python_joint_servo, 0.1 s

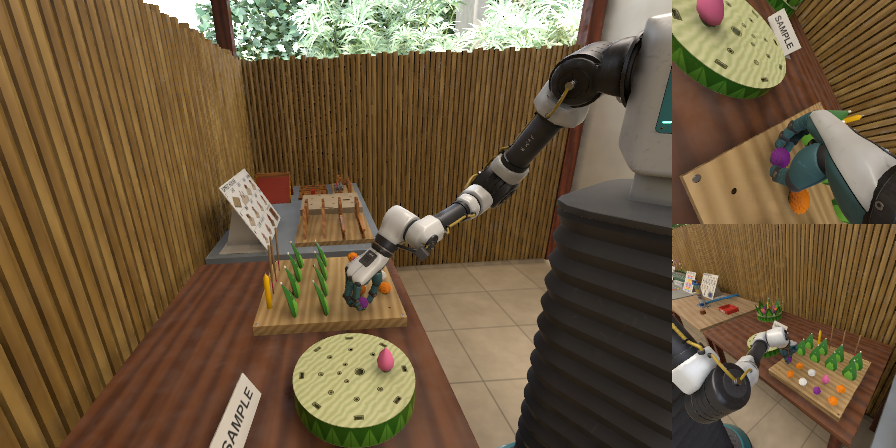R joints -18 37 101 19 -46 11, 368 -442 25, 0 -18 -98, 100 1 0, 25, tips 15 25 125, 24 63 125, 7 66 126, -10 41 66, -21 39 59. Torso joints 448. Base. Camera 788 150 493, -48 -81 -33, -85 52 -4
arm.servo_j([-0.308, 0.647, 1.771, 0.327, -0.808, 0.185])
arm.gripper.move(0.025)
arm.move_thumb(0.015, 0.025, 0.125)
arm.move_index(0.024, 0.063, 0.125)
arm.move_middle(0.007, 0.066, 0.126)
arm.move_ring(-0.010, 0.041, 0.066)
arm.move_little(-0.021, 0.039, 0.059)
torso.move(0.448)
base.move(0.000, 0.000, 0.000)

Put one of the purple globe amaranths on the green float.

arm.servo_j([-0.311, 0.650, 1.775, 0.327, -0.811, 0.190])
arm.gripper.move(0.009)
arm.move_thumb(0.016, 0.038, 0.122)
arm.move_index(0.023, 0.058, 0.124)
arm.move_middle(0.006, 0.062, 0.124)
arm.move_ring(-0.010, 0.041, 0.063)
arm.move_little(-0.021, 0.039, 0.057)
